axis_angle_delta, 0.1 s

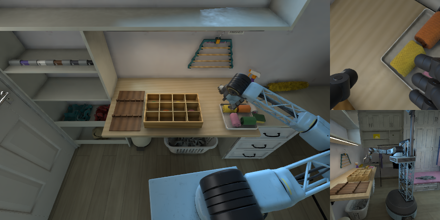R 623 -307 167, 45 -28 -85, -81 -52 -26, 81, tips 0 -53 176, 30 51 178, 0 51 178, -30 51 178. Base. Camera 15 192 884, 62 -9 -78, -14 -99 0

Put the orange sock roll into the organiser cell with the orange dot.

position: -0.2 -4.1 -0.4; rotation: 0.47 0.30 -0.83 9.6; gripper: 8.1; thumb: 0.0 0.0 0.0; index: 0.0 0.0 0.0; middle: 0.0 0.0 0.0; ring: 0.0 0.0 0.0
